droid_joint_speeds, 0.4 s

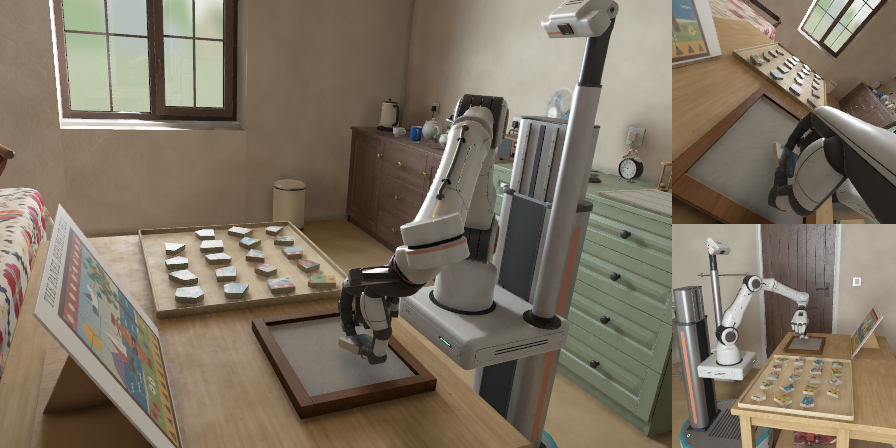R joints -44 27 88 -65 114 103, 507 262 39, 3 -3 -100, -3 -100 3, 21, tips 24 38 154, 24 96 156, 9 64 89, -15 61 80, -31 60 73. Torso joints 324. Base. Camera 931 988 529, -42 -86 -30, -90 43 7

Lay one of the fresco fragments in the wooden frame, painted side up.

[0.01, 0.04, 0.05, 0.06, -0.11, 0.09, 0.96, 0.000, 0.000, 0.000, 0.000, 0.000, 0.000, 0.000, 0.000, 0.000, 0.000, 0.000, 0.000, 0.000, 0.000, 0.000, 0.000, 0.000, 0.000, 0.000]
